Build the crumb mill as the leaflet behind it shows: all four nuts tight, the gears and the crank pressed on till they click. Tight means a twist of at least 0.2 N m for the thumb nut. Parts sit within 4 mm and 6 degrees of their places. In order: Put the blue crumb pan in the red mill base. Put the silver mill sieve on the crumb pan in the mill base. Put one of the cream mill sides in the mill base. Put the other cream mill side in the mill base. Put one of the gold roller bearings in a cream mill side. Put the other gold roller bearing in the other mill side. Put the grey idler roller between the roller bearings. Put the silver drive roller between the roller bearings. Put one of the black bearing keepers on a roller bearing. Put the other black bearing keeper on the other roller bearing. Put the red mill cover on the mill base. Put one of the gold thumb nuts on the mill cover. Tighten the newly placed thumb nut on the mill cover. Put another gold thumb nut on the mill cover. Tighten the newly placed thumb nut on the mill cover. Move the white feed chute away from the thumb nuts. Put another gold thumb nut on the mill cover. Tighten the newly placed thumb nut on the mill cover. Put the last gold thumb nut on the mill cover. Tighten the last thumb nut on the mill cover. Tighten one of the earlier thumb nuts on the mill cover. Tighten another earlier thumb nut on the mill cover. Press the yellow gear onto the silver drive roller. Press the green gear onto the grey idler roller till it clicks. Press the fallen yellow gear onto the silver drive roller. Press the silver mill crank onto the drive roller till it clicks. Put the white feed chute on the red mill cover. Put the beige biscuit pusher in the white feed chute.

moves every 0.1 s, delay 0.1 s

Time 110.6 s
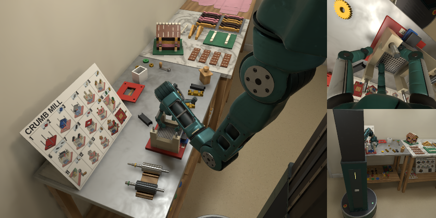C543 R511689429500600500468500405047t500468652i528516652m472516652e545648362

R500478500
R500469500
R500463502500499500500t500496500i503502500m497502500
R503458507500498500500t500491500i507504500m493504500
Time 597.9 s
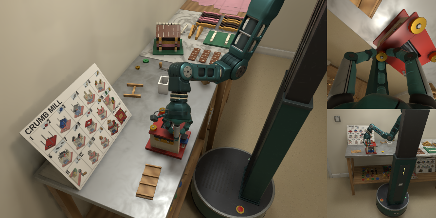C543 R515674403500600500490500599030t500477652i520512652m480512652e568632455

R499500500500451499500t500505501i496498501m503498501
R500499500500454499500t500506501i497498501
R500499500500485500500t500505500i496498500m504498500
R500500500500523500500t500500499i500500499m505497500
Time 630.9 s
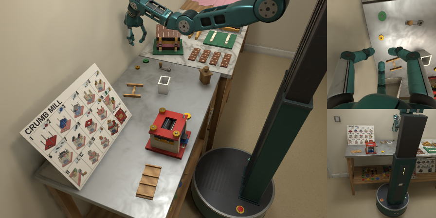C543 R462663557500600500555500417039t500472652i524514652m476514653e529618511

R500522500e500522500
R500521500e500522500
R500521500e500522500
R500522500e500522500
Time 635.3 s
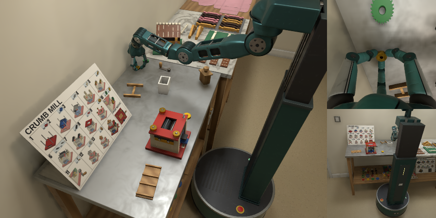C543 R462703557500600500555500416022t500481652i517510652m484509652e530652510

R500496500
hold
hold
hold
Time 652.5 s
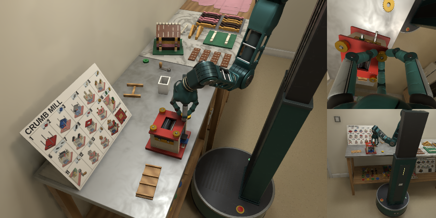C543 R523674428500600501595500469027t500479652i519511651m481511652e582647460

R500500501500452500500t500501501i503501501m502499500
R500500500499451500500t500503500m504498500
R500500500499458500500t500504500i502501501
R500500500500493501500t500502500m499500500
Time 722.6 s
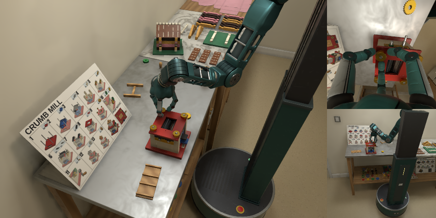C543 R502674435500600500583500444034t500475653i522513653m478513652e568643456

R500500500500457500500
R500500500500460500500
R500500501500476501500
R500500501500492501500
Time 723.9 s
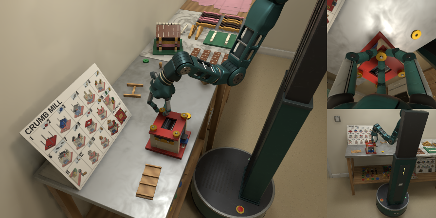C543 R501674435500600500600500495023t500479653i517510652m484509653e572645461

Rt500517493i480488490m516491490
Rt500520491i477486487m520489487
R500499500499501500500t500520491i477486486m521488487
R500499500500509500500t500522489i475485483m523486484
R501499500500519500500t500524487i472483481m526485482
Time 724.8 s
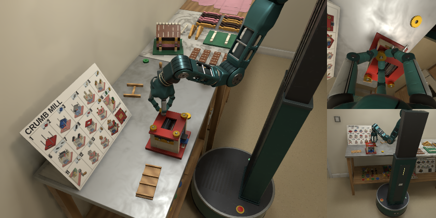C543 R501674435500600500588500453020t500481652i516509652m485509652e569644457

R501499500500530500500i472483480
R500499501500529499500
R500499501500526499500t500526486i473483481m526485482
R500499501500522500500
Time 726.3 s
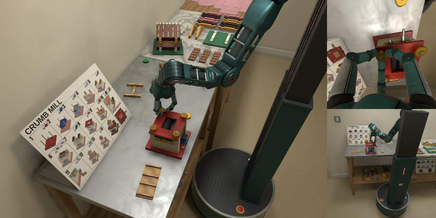C543 R501674435500600500553500415022t500479653i516509652m484509652e563640452

Rt500499500i501501500m499501500
Rt500499500i502501500m499501500
Rt500498500i503502500m498501500
Rt500498499m498501499
hold
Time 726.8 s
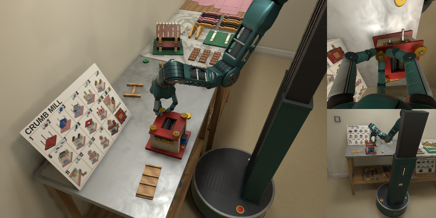C543 R502674435500600500552500415028t500476653i519511652m481511652e563640452

Ri502501500m498501500
Rm498501501
hold
Rt500500501
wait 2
R499491500500499500500
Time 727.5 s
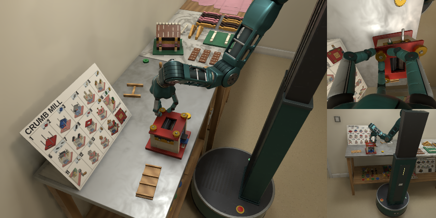C543 R502674435500600500552500415032t500475653i521512652m479512652e563640452

R499483501499498500500
R501486505495495500500
R504493509491492499500t500497499i502501500m497502500
R508497512489491499500t500493499i506504500m493504500
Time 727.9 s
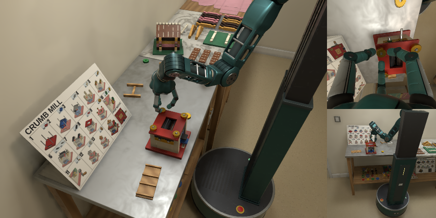C543 R502669437501600491560492420035t500474652i522513652m478513652e563641455

R510499514487491500500t500493500
R512500515486490502500
R514501515486489502500
R517504516487489502500
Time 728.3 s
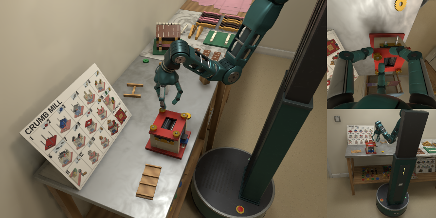C543 R508669443502596471572478434047t500468653i527516652m472516652e571645464

R519507517487489503500
R520511517487489503500
R522515517488489503500
R523520516488489503500
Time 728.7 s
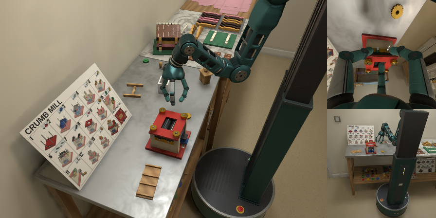C543 R517674450505589454582471452047t500468653i527516652m472516652e585649472

R523524513488491504500
R522526510489494504500
R520525508491496503500
R516523506493497503500
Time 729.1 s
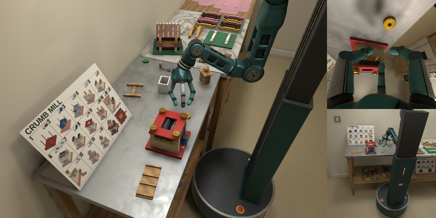C543 R525683454505581442587468463047t500468653i527516652m472516652e601650473

R513521504494499502500
R510517503495500501500
R508513502497500501500
R504507501499500501500
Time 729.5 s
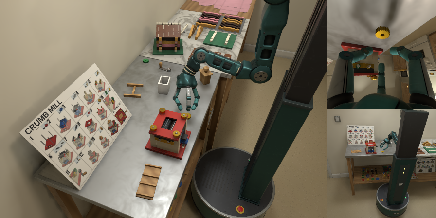C543 R530691455504577436589468467047t500468653i527516652m472516652e607650471

hold
hold
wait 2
R500503500500498500500
R500506500500495500500
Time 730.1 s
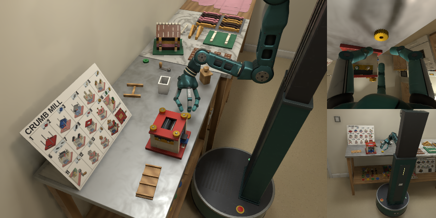C543 R530691455504577436589468467047t500468653i527516652m472516652e607650471

R500509499500495500500
R500511499500497500500
R500513500500498500500
R500515500
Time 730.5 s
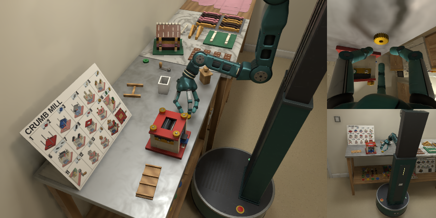C543 R531696455508577436591468473047t500468653i527516652m472516652e606650472

R500514500
R500511500
R500506500
hold
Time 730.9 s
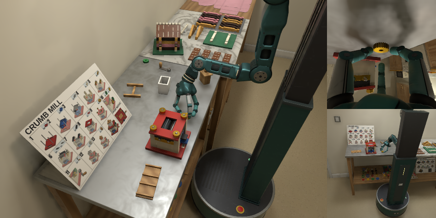C543 R530701455508577436591468473047t500469652i527516652m472516652e606650472

hold
Rt500502500i498499500m502499500
Rt500508500i493496500m507496500
Rt500503500i498499500m502499500
Rt500506498i491495497m508495497
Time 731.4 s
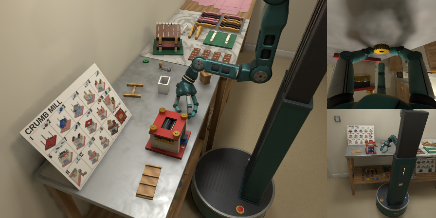C543 R530701455508577436591468473039t500473653i525514653m476514652e606650472

Rt500511495i484491492m514492493
Rt500516493i478488489m519489490
Rm513492493
Rt500517493i479488490m508495496
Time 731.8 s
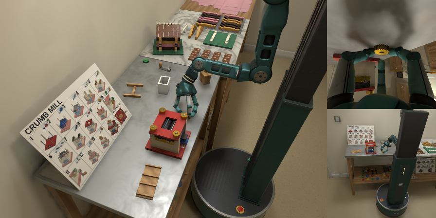C543 R531701455508577436591468473025t500474651i523513651m491505645e606650472

Rm502499500
hold
hold
R500498500
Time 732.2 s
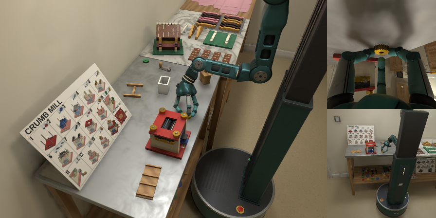C543 R531701455508577436591468473022t500474651i523513651m495503643e606650472

R500495500
R500489500
R500482500
R499478501500501499500
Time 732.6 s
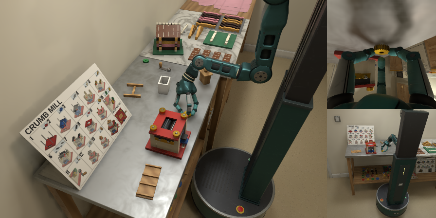C543 R531697455508577436591468473022t500474651i523513651m495503643e606650472

R499478501500502499500
R497486503501505497500
R496496504501509495500
R496501503499512494500
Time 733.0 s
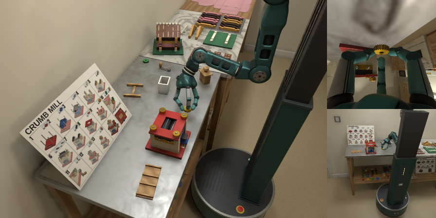C543 R529691456505577436586464463022t500474651i523513651m495503643e605650472

R497502503498514492500
R497502502498515491500
R498502501497516491500
R499502499496516492500
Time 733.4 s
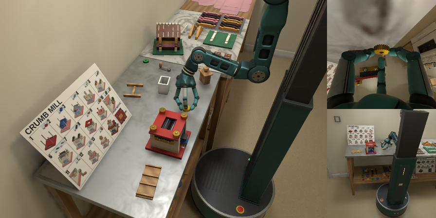C543 R528691457501574433572453449022t500474651i523513651m495503643e604650472

R499502499495516492500
R500501499495515491500
R500501499494515491500
R499501498494515492500
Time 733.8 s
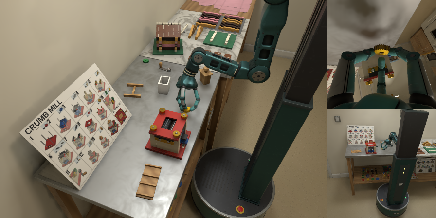C543 R527692456493568427549439438022t500474651i523513651m495503643e604650472

R500501497494515492500
R500501497494515491500
R500501498494515491500
R500501498493515492500
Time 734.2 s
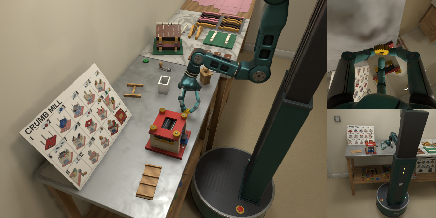C543 R527692455485564424528429435022t500474651i523513651m495503643e605650472

R500501498493515492500
R500500498493515491500
R499500498493514491500
R499501499493514491500
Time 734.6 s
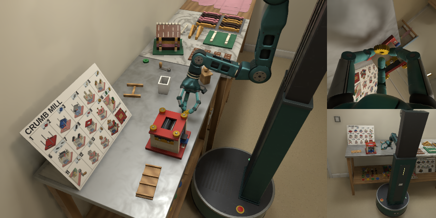C543 R527692454476558422504421439022t500474651i523513651m495503643e605650472

R499501499493514492500
R500500499493514491500
R500500499492514491500
R499500499492515491500
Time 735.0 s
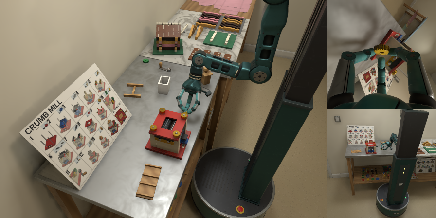C543 R526692453465553423478415452022t500474651i523513651m495503643e606650471

R500501499493514491500
R500501499493514491500
R500500499492514491500
R500500499492514490500
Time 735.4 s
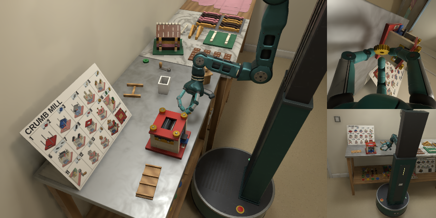C543 R526692453455550426457415469022t500474651i523513651m495503643e607650471

R500500499492513490500
R500500500492513490500
R500500500492513490500
R500500499491513491500
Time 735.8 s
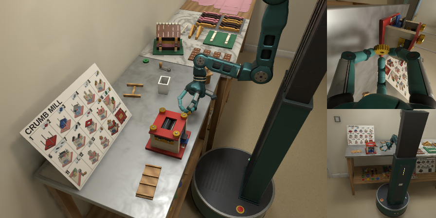C543 R525692453448548430440420489022t500474651i523513651m495503643e607649470

R500500499491513490500
R500500499492513490500
R500499499492512490500
R500498499491512490500
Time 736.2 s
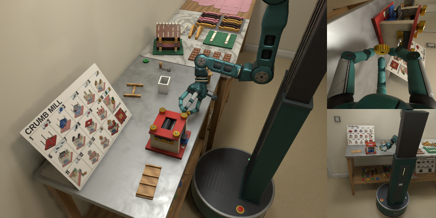C543 R525692453442548434429431512022t500474651i523513651m495503643e608649470

R499498499490512490500
R499498499490512490500
R499497499490512490500
R499496498490511490500
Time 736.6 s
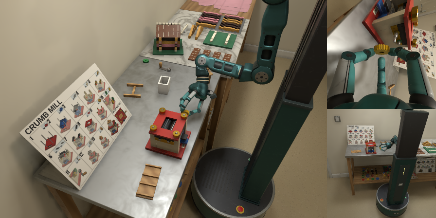C543 R525691452438548438424446535022t500474651i523513651m495503643e608649469

R498496498490510490500i480487491
R498496497490510491500
R497495497491509492500
R497495497492507494500
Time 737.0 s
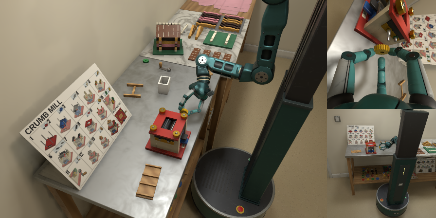C543 R524689451436548440423461551022t500474651i523513652m495503643e608649469

R497495497494505495500
R497496496495504496500
R496497495496503498500
R498498497498502499500i480487489
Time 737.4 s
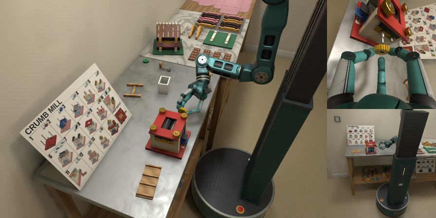C543 R522688449435548441425470559022t500474651i523513652m495503643e608649470

hold
R500500500
hold
Ri480487490
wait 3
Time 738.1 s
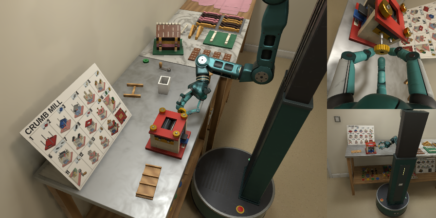C543 R522688449435548441425470559022t500474651i523513652m495503643e608649470

R500500499
R498500495
R497500490
R496500488
R497500489i480487490
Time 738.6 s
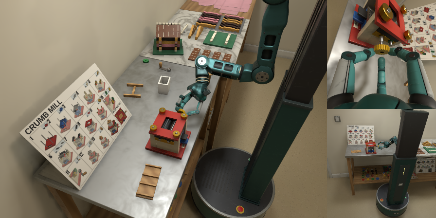C543 R521688446435548441425470559022t500474651i523513652m495503643e608649470

R498499494i480487490
Ri480487490
Ri480487490
R500500500i480487490
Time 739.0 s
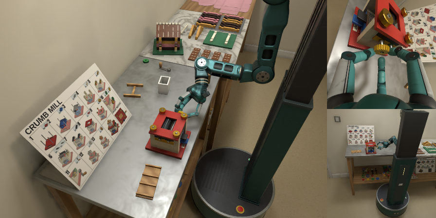C543 R521687444435548441425470559022t500474652i523513652m495503643e609649471

Ri480487490
Ri480487490
Ri480487490
Ri480487490
Ri480487490
R500500499499500499500i480487490
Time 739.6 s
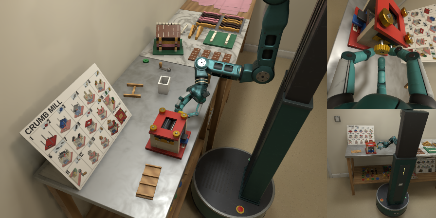C543 R521688444435548441425470559022t500474652i523513652m495503643e609649471

R499500498i480487490
R499500497i480487490
R499500497i480487490
R499500497i480487490
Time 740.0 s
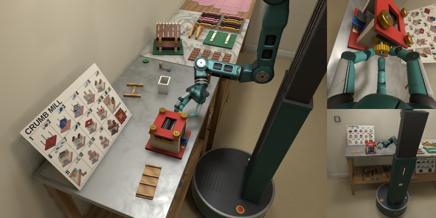C543 R520688443435548441425471559022t500474652i523513652m495503643e608649471

R499500497i480487490
Ri480487490
Ri480487490
Ri480487490
Ri480487490
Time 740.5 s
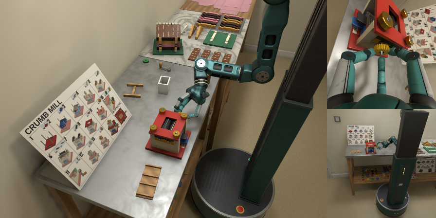C543 R520688442435548441425471559022t500474651i523513652m495503643e608649471

Ri480487490
Ri480487490
Ri480487490
Ri480487490
R500499499t500520491i477485487m504498498
R499499497t500523489i473482483m507496495
R499500496t500524489i472482483m507496495
R498500495i472482483
R498500495i472482483m502499500
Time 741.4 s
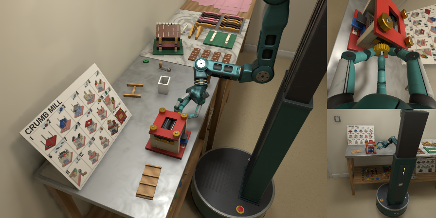C543 R520688442435548441425471560018t500475651i523513652m500500640e608649471

R498499494i472482483
R498499492i472482483
R497499491i472482483
R497499491500500500500t500523489i472482483m504497497
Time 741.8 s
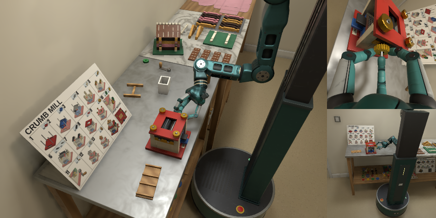C543 R519688440435548441425471560020t500475651i523513652m497501642e608649472

R498500492i472482483m507496494
R499499494i473482484
R499499494i473483484
Ri473483484m507496494
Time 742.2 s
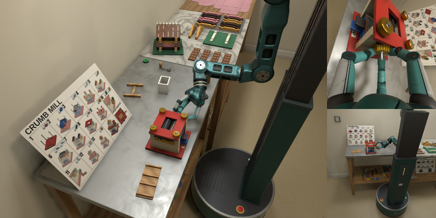C543 R519688439435548441425472560019t500475651i522513651m497501642e608649472

Ri473483484
hold
hold
R499499496
R500499497
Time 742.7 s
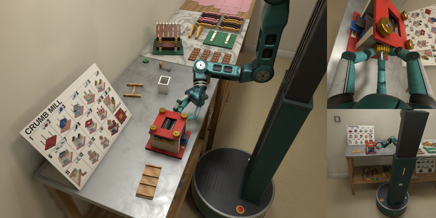C543 R519688439435548441425472560019t500475651i522513651m498501642e608649472

R501499499i473483484m508495493
R502499501
R502499503
R503499504
